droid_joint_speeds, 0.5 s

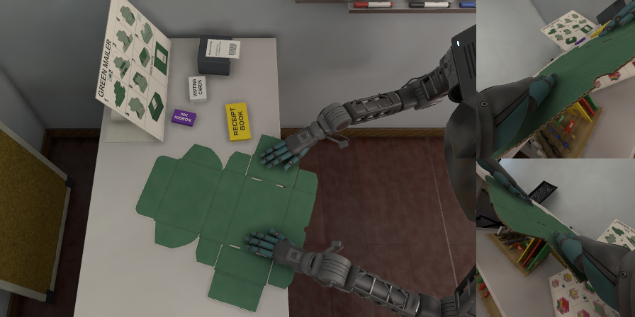R joints -8 22 -15 119 21 -46 -2, 498 -143 732, 33 15 -93, 84 40 37, 30, tips 55 104 74, 27 144 96, 5 155 101, -18 145 97. L joints 1 24 -16 111 27 -45 -3, 550 169 732, 33 -15 -93, -85 39 -36, 30, tips 55 -104 75, 26 -144 96, 4 -154 101, -18 -145 97. Torso joints 247. Base. Camera 662 544 2147, 0 -44 -90, -100 0 0

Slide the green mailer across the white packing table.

[-0.01, 0.11, 0.07, -0.02, 0.15, 0.05, -0.04, 0.84, 0.000, 0.000, 0.000, 0.000, -0.001, 0.003, -0.003, -0.002, 0.001, -0.002, 0.001, -0.001, -0.29, -0.02, 0.00, 0.30, -0.21, -0.02, 0.10, 0.83, 0.000, 0.000, 0.000, 0.000, 0.000, 0.000, 0.001, 0.001, 0.002, 0.002, -0.003, -0.003, 0.000, 0.000, 0.000, 0.000]
